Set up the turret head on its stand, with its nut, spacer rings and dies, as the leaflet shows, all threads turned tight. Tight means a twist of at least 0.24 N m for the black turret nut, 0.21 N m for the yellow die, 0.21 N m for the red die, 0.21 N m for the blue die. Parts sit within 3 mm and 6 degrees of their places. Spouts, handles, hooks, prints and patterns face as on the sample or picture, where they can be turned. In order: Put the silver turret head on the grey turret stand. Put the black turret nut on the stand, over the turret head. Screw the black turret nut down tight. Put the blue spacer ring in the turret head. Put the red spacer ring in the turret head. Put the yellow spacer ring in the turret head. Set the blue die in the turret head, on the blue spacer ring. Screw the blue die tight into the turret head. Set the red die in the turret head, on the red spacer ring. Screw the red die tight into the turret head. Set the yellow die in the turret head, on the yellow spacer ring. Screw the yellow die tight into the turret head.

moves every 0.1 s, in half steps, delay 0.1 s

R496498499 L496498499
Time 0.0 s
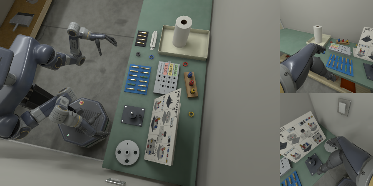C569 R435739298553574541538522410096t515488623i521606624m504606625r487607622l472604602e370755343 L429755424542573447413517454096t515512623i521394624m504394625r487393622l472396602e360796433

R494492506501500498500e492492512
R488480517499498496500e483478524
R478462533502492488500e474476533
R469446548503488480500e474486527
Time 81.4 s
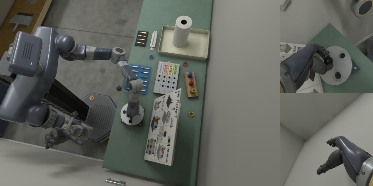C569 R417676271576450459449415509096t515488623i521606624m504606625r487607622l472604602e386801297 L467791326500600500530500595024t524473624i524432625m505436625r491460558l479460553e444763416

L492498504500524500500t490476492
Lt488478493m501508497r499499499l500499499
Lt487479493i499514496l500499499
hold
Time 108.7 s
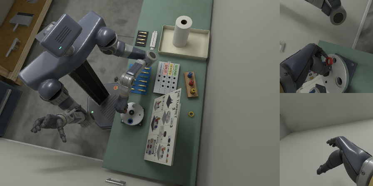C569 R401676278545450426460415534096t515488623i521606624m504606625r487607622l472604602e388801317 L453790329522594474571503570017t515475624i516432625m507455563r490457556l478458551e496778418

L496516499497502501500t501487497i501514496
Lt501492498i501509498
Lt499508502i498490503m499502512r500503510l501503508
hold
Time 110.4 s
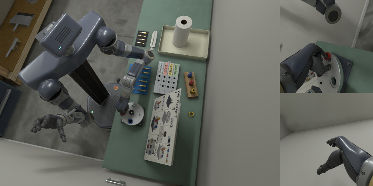C569 R401676278545450426460415534096t515488623i521606624m504606625r487607622l472604602e388801317 L455795331521594472572504569012t514472624i515433625m506457574r490460566l479461560e492782424

L510500508
L508502507t501504501
L507502504t502504501
L503502503t502505501
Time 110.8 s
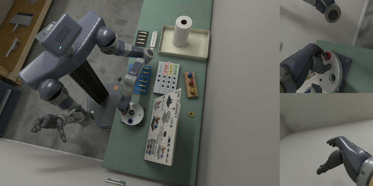C569 R401676278545450426460415534096t515488623i521606624m504606625r487607622l472604602e388801317 L457795333521594472572504569011t514470624i515433625m506457574r490460566l479461560e492783426

Lt502506501i500501500
Lt502507501
Lt502508501
hold
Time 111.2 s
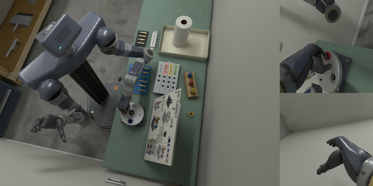C569 R401676278545450426460415534096t515488623i521606624m504606625r487607622l472604602e388801317 L457795333521594472573504569010t515470624i515433625m506457574r490460566l479461560e492783426

Lt502509502
L499498502
L494494498
L492488497
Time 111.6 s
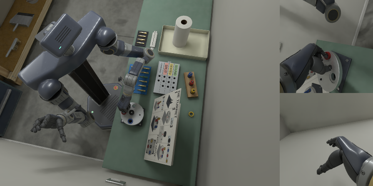C569 R401676278545450426460415534096t515488623i521606624m504606625r487607622l472604602e388801317 L457795333521594473572504569017t516477625i515433625m506457574r490460566l479461560e492782426

L492482497t500499499i500499500
L489484496t499505499i500491500
L487490494t499504499
L489494490
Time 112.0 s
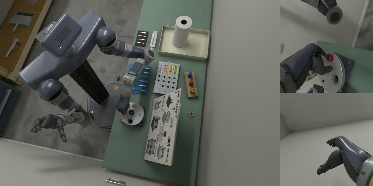C569 R402676278545450426460415534096t515488623i521606624m504606625r487607622l472604602e388801317 L455792332521594473572504569023t516480625i515428625m506457574r490460566l479461560e493781423

L487494487t499501500
L487494489
L487494489
L490496492
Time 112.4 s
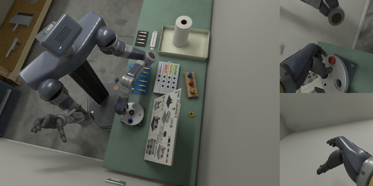C569 R401676278545450426460415534096t515488623i521606624m504606625r487607622l472604602e388801317 L453791329521594473572504569027t515483625i515424625m506457574r490460566l479461560e494780418

hold
hold
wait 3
L499500504
hold
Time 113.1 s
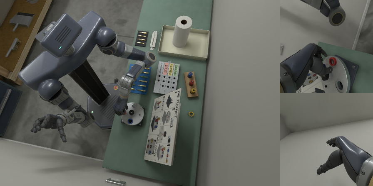C569 R401676278545450426460415534096t515488623i521606624m504606625r487607622l472604602e388801317 L452791328521594473572504569027t515483625i515424625m506457574r490460566l479461560e495779417

hold
L499500504
L494502511
L490504518
L491514514
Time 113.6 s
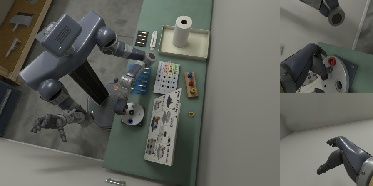C569 R401676278545450426460415534096t515488623i521606624m504606625r487607622l472604602e388801317 L452791329521594473572504569027t515483625i515424625m506457574r490460566l479461560e494780418

L496524505
L499520502
L504508501
L505502504
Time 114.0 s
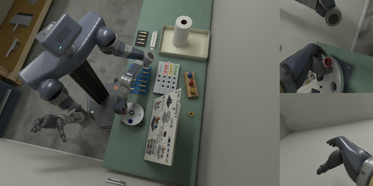C569 R401676278545450426460415534096t515488623i521606624m504606625r487607622l472604602e388801317 L451795331521594473572504569027t515483625i515424625m506457574r490460566l479461560e492783421

L507502504
L507502504
L507500504
Lt501503500
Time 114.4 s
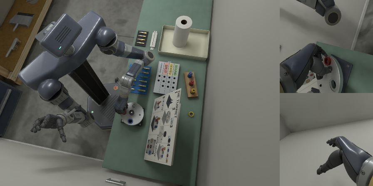C569 R401676278545450426460415534096t515488623i521606624m504606625r487607622l472604602e388801317 L452795331521594473572504569025t514480624i515424625m506457574r490460566l479461560e492783422

hold
Lt501503500
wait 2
L496498501
L494496500
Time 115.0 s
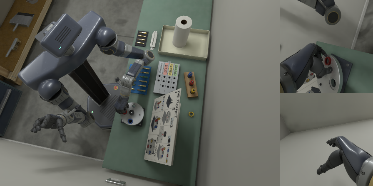C569 R401676278545450426460415534096t515488623i521606624m504606625r487607622l472604602e388801317 L453795331521594473572504569027t514483624i515424625m506457574r490460566l479461560e492783423

L496484501
L497470501t500499500e518480485
L497466501e521476482
L497470501
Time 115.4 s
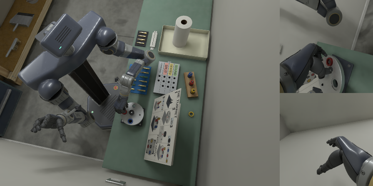C569 R401676278545450426460415534096t515488623i521606624m504606625r487607622l472604602e388801317 L452792331521594473572504569028t515483624i515424625m506457574r490460566l479461560e494781421

L498482499
hold
hold
hold
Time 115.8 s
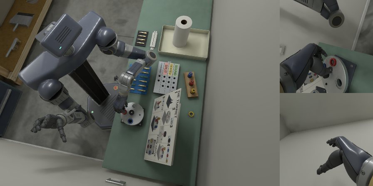C569 R401676278545450426460415534096t515488623i521606624m504606625r487607622l472604602e388801317 L452788331521594473572504569028t515483624i515424625m506457574r490460566l479461560e496778418

L510488508t500502500i500498500
L525474515500498500500
L550470526500494500500
L574470536500492500500
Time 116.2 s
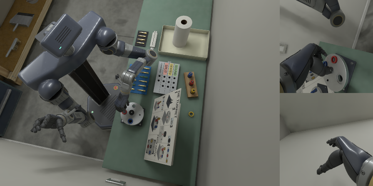C569 R401676278545450426460415534096t515488623i521606624m504606625r487607622l472604602e388801317 L456784333521594473572504570030t515484624i515422625m506457574r490460566l479461560e497777419

L586474544500492500500
L592478546500492500500
L596482546500490500500e492490561
L596482546501490498500
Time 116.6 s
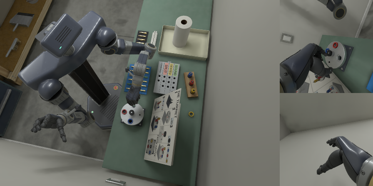C569 R402676278545450426460415534096t515488623i521606624m504606625r487607622l472604602e388801317 L476779343523594474567505574030t515484624i515422625m506457574r490460566l479461560e496776432

L594482547501490498500
L594484547502490501500
L594484545502490501500
L594484545501490498500e500480530
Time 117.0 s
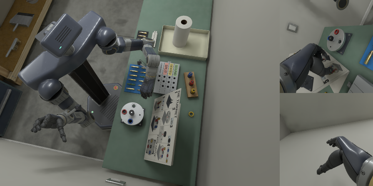C569 R402676278545450426460415534096t515488623i521606624m504606625r487607622l472604602e388801317 L497775353524594476561504579030t515484624i515422625m506457574r490460566l479461560e494774443

L594484547501490498500e504476527
L594482547500490500500e506476519
L594482545500490500500e510474514
L594484545501490498500e512470508
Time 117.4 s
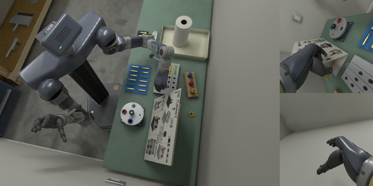C569 R402676278545450426460415534096t515488623i521606624m504606625r487607622l472604602e388801317 L519772364526594478555505583030t515484624i515422625m506457574r490460566l479461560e494770449

L596486541501492498500e516468503
L597488537501490498500
L598498521501490498500
L599510502501490498500
